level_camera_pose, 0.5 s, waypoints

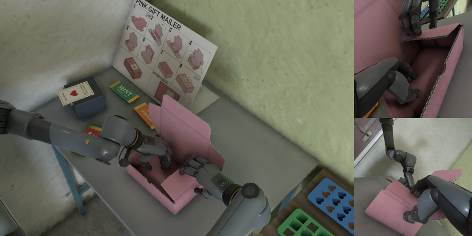R 40 943 580, -45 76 47, -53 -65 55, 53, tips 17 12 124, 27 81 125, 6 81 124, -16 81 121. L -69 1006 673, -1 100 -1, -97 -1 -26, 26, tips 16 -25 123, 25 -67 124, 6 -68 124, -15 -70 121. Base. Camera 1024, 0 75 66, 100 0 0
R510736395455576547447435555053t500500500i500500500m500500500r500500500 L483751418499600499403499474026t500500500i500500500m500500500r500500500 B500500500

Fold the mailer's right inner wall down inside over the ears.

R509740397476594525435465568052i499500500m500501501 L482756418496600499404496474024t501497500i500500501m500500501
